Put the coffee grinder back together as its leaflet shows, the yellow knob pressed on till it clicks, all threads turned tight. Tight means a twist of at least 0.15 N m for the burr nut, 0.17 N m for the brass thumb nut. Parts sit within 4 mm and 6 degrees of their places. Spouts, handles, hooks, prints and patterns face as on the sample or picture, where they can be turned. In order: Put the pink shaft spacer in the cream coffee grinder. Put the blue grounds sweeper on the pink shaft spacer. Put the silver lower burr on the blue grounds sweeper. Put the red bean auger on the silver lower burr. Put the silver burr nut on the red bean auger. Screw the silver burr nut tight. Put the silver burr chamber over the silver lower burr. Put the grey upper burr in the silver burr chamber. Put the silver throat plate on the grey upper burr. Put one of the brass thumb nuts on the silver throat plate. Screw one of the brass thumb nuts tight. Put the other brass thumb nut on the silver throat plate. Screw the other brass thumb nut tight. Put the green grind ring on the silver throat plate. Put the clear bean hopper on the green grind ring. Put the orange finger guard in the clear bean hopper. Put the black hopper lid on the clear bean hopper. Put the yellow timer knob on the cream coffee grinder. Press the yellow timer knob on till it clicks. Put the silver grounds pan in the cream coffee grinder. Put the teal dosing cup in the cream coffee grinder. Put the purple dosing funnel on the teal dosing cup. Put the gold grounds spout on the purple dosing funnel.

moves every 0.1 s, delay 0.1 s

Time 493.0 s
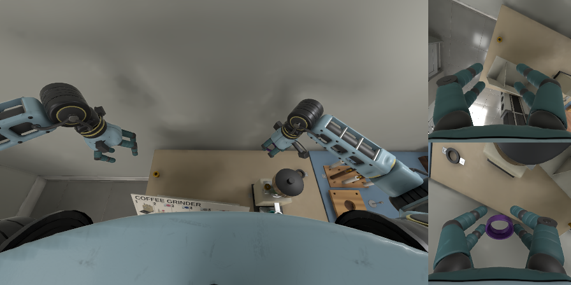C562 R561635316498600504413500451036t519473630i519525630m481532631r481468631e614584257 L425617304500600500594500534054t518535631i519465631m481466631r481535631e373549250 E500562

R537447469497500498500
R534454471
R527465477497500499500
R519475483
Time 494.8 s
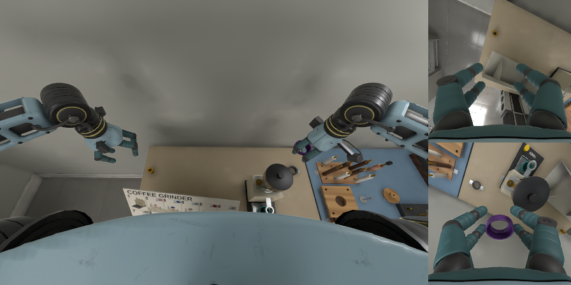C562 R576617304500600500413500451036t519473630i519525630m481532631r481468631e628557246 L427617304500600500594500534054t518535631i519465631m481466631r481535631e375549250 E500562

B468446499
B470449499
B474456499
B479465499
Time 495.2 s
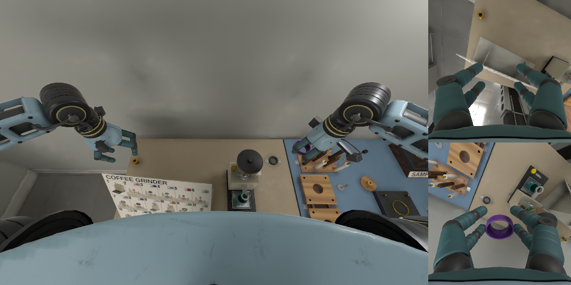C562 R574617305500600500413500451036t519473630i519525630m481532631r481468631e625559249 L425617305500600500594500534054t518535631i519465631m481466631r481535631e372549251 E500562

B486476499
B493489500
hold
hold
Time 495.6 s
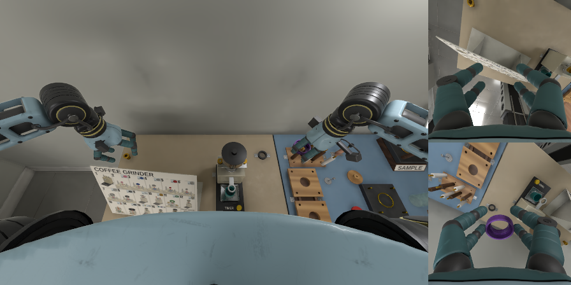C562 R573617305499600500413500451036t519473630i519525630m481532631r481468631e623560249 L424617305499600500594500534054t518535631i519465631m481466631r481535631e370549252 E500562

hold
hold
hold
hold
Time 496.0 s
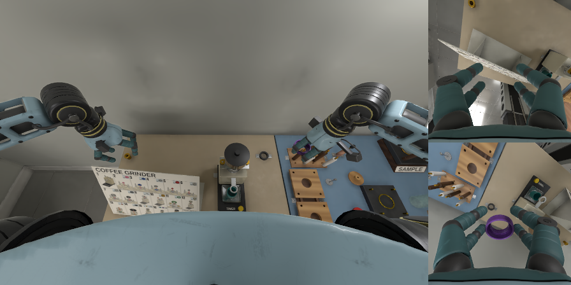C562 R575617305500600500413500451036t519473630i519525630m481532631r481468631e627559247 L426617304500600500594500534054t518535631i519465631m481466631r481535631e374549250 E500562

hold
hold
hold
hold
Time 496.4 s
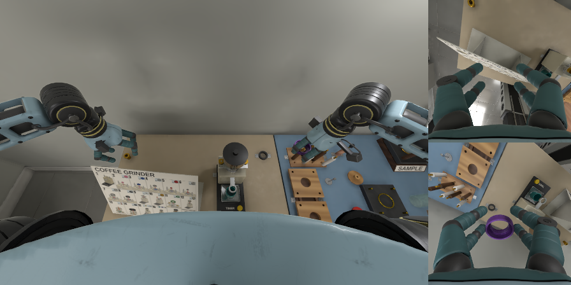C562 R574617305500600500413500451036t519473630i519525630m481532631r481468631e625559248 L425617305500600500594500534054t518535631i519465631m481466631r481535631e372549251 E500562

hold
hold
hold
hold
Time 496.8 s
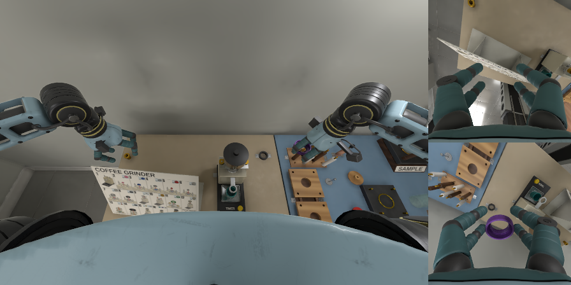C562 R575617305500600500413500451036t519473630i519525630m481532631r481468631e626559248 L425617305500600500594500534054t518535631i519465631m481466631r481535631e373549251 E500562

hold
hold
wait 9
R500500499500499500500
R499500501500496500500
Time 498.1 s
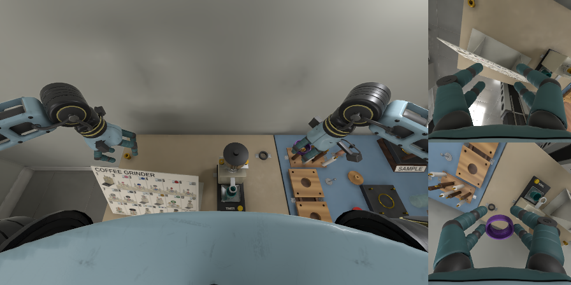C562 R575617305500600500413500451036t519473630i519525630m481532631r481468631e626559248 L425617305500600500594500534054t518535631i519465631m481466631r481535631e373549251 E500562

R497500504500491500500
R493501510500481500500
R488502515501471500500
R484503520501461500500
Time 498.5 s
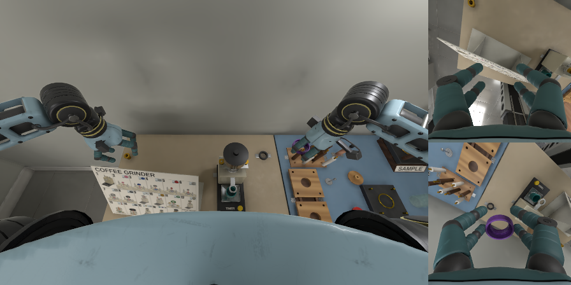C562 R574617306500600500417500444036t519473630i519525630m481532631r481468631e625563249 L425617305500600500594500534054t518535631i519465631m481466631r481535631e373549251 E500562

R481503523501454501500
R479504523501449501500
R479504522501447501500
R479504519501446501500
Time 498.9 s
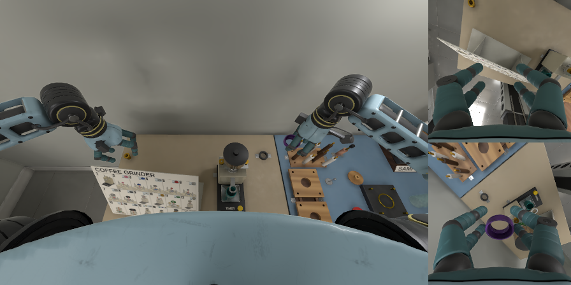C562 R569618313499600500449499414036t519473630i519525630m481532631r481468631e620574256 L425617305500600500594500534054t518535631i519465631m481466631r481535631e373549251 E500562

R479503516501446501500
R479504514501446501500
R479504511500446501500
R479504509500446501500
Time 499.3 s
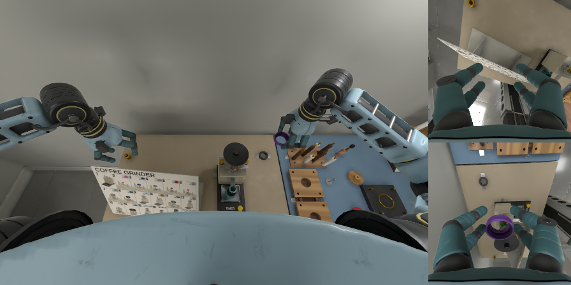C562 R562620319498600499504500400036t519473630i519525630m481532631r481468631e615579264 L425617304500600500594500534054t518535631i519465631m481466631r481535631e373549250 E500562

R479504506500446501500
R479504504500446501500
R479504501500446501500
R479503498500446501500
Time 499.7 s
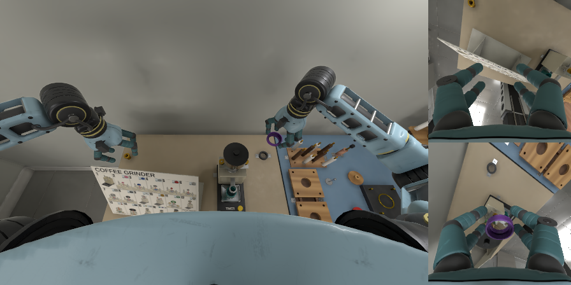C562 R555621321498600497564499423036t519473630i519525630m481532631r481468631e610581271 L426617304500600500594500534054t518535631i519465631m481466631r481535631e373549250 E500562

R479503495500446501500
R479504492499446501500
R479504490499446501500
R479504488499446501500e493496513
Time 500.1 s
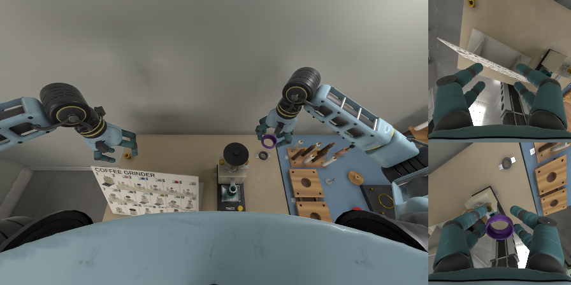C562 R549622321499600496593499464036t519473630i519525630m481532631r481468631e608581275 L426617304500600500594500534054t518535631i519465631m481466631r481535631e373549250 E500562

R479504485499446501500e494494512
R479503482499446500500
R480503479499446500500
R480504476499446500500
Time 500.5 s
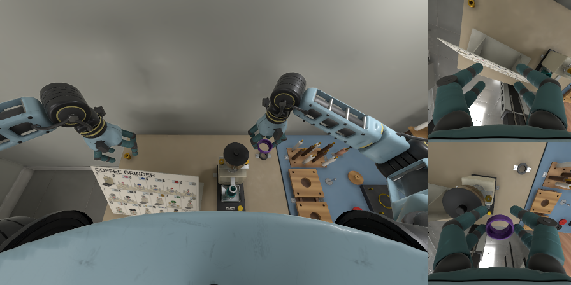C562 R542624316502600495596500527036t519473630i519525630m481532631r481468631e605580279 L426617304500600500594500534054t518535631i519465631m481466631r481535631e373549250 E500562

R480504474499446500500
R479504471499446500500
R479504469499446500500
R480504466499446500500
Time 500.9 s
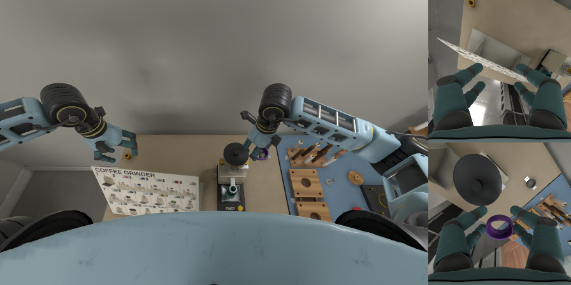C562 R536625309505600496571500571036t519473630i519525630m481532631r481468631e603580281 L426617304500600500594500534054t518535631i519465631m481466631r481535631e373549250 E500562

R479504463499446500500e491498511
R480505460499446500500e490495513
R480507458500446499500e488497513
R480513455500447499500
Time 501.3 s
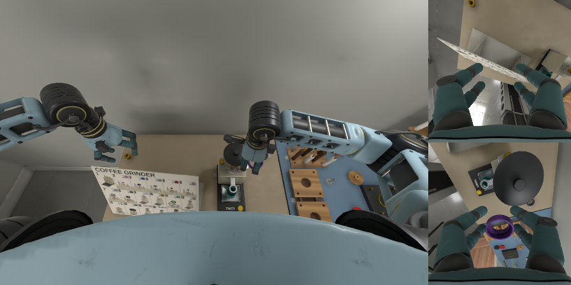C562 R529627297507600499513500599036t519473630i519525630m481532631r481468631e599579285 L426617304500600500594500534054t518535631i519465631m481466631r481535631e373549250 E500562

R481522454500448499500
R482534454499452499500
R484545457499456500500
R486556461499462500500
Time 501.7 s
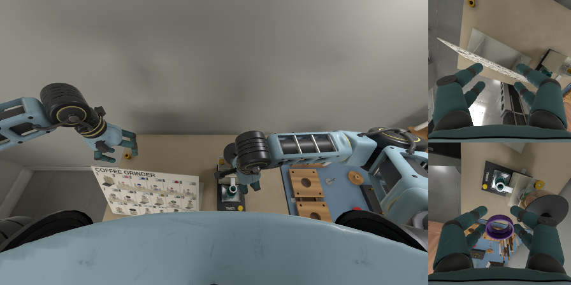C562 R523633286508600503465500594036t519473630i519525630m481532631r481468631e595581287 L426617304500600500594500534054t518535631i519465631m481466631r481535631e373549251 E500562

R488563466500468500500
R491568470500473500500
R493570474500477501500
R495572479500482501500e486523488
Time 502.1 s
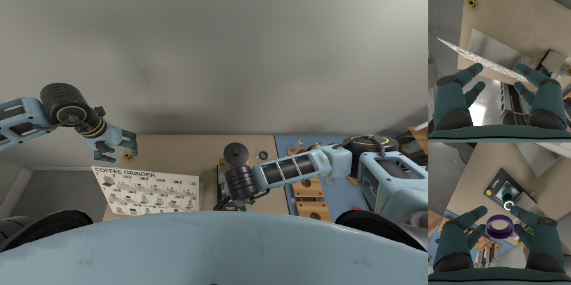C562 R519651275507600506433501575036t519473630i519525630m481532631r481468631e590588286 L426617305500600500594500534054t518535631i519465631m481466631r481535631e373549251 E500562

R496572484500487501500e486523487
R498569490500492501500e486522486
R500562494
R501549497
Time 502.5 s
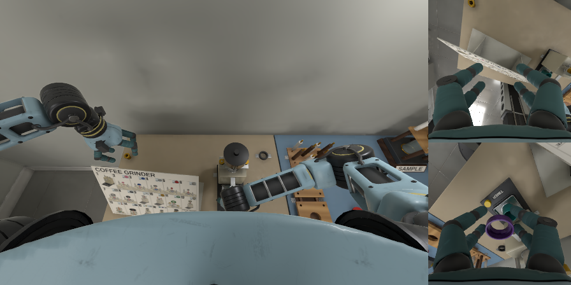C562 R517673270506600507422501562036t519473630i519525630m481532631r481468631e585595283 L426617305500600500594500534054t518535631i519465631m481466631r481535631e373549251 E500562

R501534498
R501520499
hold
hold
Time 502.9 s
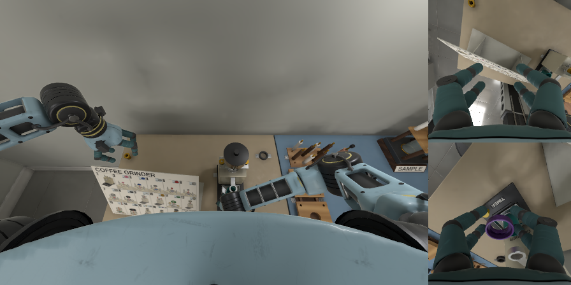C562 R517686269506600507421500561036t519473630i519525630m481532631r481468631e582599280 L426617305500600500594500534054t518535631i519465631m481466631r481535631e373549251 E500562

hold
hold
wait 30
R501501502
R502502506
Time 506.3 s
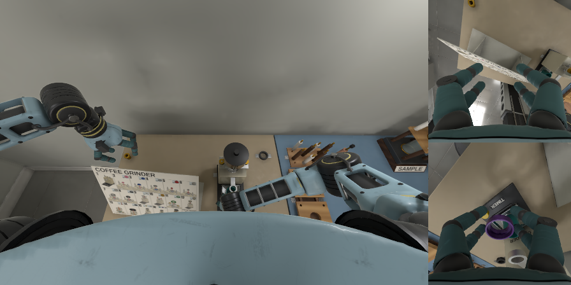C562 R517687269505600507421500561036t519473630i519525630m481532631r481468631e582599280 L426617305500600500594500534054t518535631i519465631m481466631r481535631e373549251 E500562

R502504512
R503505518
R503507523
R503507526
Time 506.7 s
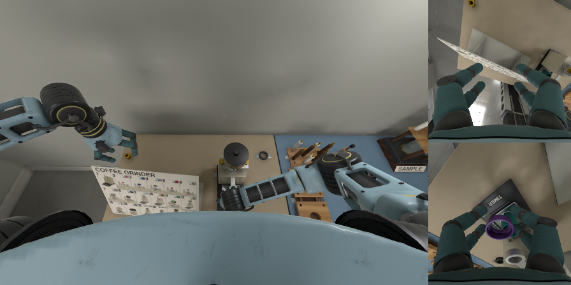C562 R518688273505600507421500561036t519473630i519525630m481532631r481468631e581598281 L426617305500600500594500534054t518535631i519465631m481466631r481535631e373549251 E500562

R503507526
R502506525
R501505520
R501504514
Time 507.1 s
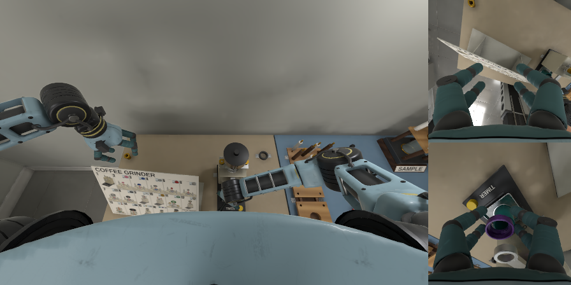C562 R518691281505600506421500561036t519473630i519525630m481532631r481468631e581597283 L426617305500600500594500534054t518535631i519465631m481466631r481535631e373549251 E500562

hold
R501501503
hold
hold
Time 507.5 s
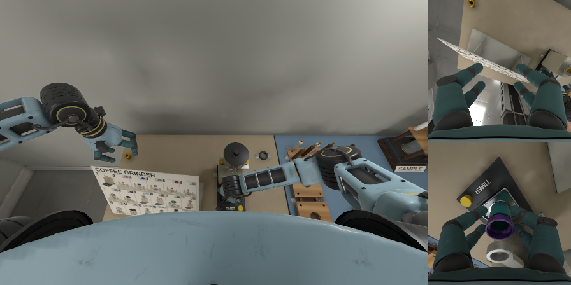C562 R518692284505600507421500561036t519473630i519525630m481532631r481468631e580597283 L426617304500600500594500534054t518535631i519465631m481466631r481535631e373549251 E500562

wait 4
R501501499
R501503499
R501504499
R501505499
R501505499
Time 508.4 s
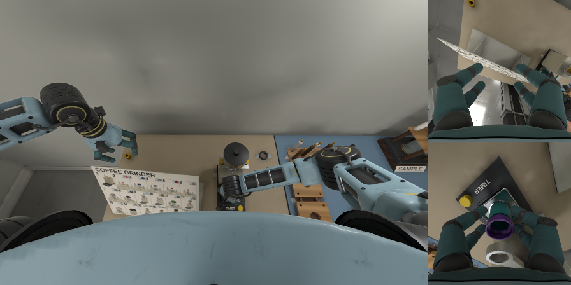C562 R518692284505600507421500561036t519473630i519525630m481532631r481468631e580597283 L426617305500600500594500534054t518535631i519465631m481466631r481535631e373549251 E500562

R500505499
R500505499
hold
hold
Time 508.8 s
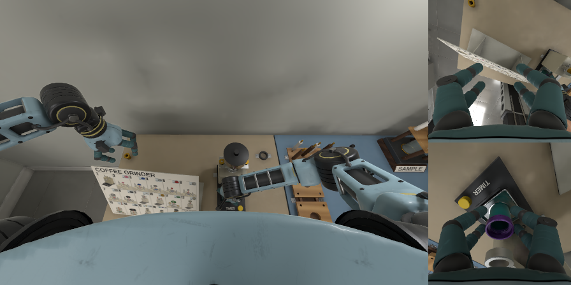C562 R518694284505600507421500561036t519473630i519525630m481532631r481468631e579597283 L426617304500600500594500534054t518535631i519465631m481466631r481535631e373549251 E500562

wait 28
Rm500493499
Rt500497501i500504501m500497500r500503500
Rt500492501i500510501m500503500r500498500
Rt500491501i500512501m500506500r500495500
Rt500493500r500495500
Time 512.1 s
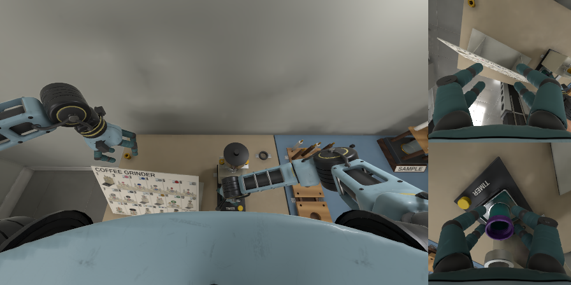C562 R518694284505600507421500561043t519469631i519528631m481533631r481467631e579598283 L426617305500600500594500534054t518535631i519465631m481466631r481535631e373549251 E500562

Rr500496500
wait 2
R501499499
R501497498
R501495496
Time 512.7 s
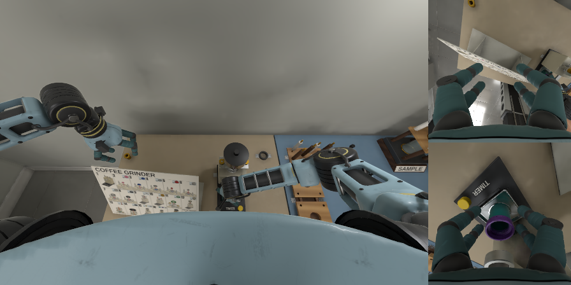C562 R518694284505600507421500561059t519462631i519537631m481537631r481462631e579598283 L426617305500600500594500534054t518535631i519465631m481466631r481535631e373549251 E500562

R501492491
R501489484
R501488476
R501487470
